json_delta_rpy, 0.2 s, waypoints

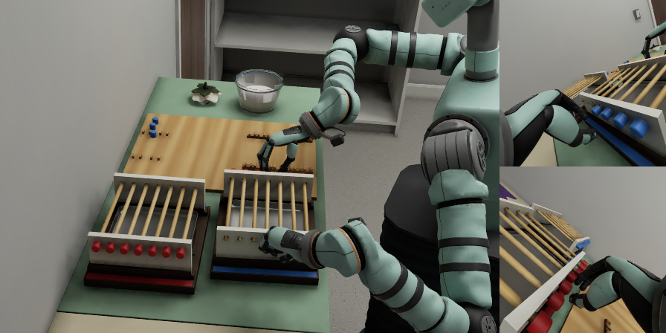R 428 210 90, 14 26 -96, 88 42 24, 14, tips 13 26 105, 20 52 105, 6 53 105. L 315 474 96, 34 -35 -88, -94 -9 -32, 11, tips 13 -23 104, 13 -57 106, 5 -36 62. Base. Camera 4 1363 890, 32 -78 -54, -91 -41 4

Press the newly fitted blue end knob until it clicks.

{"right": {"index": {"index_x": 0.1, "index_y": 0.7, "index_z": -0.3}, "middle": {"middle_x": 0.0, "middle_y": 0.1, "middle_z": 0.0}}, "left": {"position": {"x": 3.8, "y": -9.0, "z": -3.7}, "rotation": {"roll": 1.0, "pitch": -0.7, "yaw": -0.7}, "thumb": {"thumb_x": 0.1, "thumb_y": 0.6, "thumb_z": 0.0}, "index": {"index_x": -0.5, "index_y": 1.0, "index_z": 0.0}, "middle": {"middle_x": 0.1, "middle_y": -0.1, "middle_z": -0.4}}, "base": {"forward": 0.1, "left": 0.0, "turn_left": 0.0}}
